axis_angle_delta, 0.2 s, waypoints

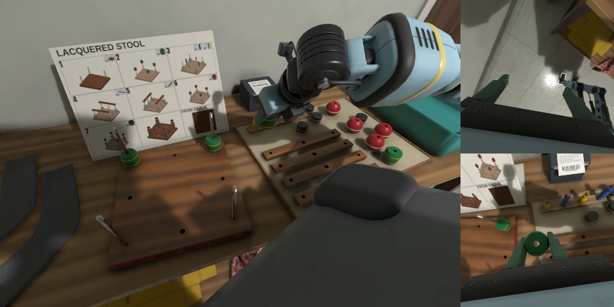R 456 -382 151, 49 -12 -86, -23 -97 0, 40. L 303 547 156, 0 0 -100, 0 -100 0, 110. Base. Head -39 47. Camera 191 -50 466, 53 -43 -73, -63 -78 0

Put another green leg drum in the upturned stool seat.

right position: 0.9 5.3 0.6; rotation: 0.07 0.08 0.99 5.0; gripper: 3.0
left position: 0.0 0.0 0.0; rotation: -0.97 -0.26 -0.02 0.1
base: 0.0 0.0 0.0
head: 0.1 0.0
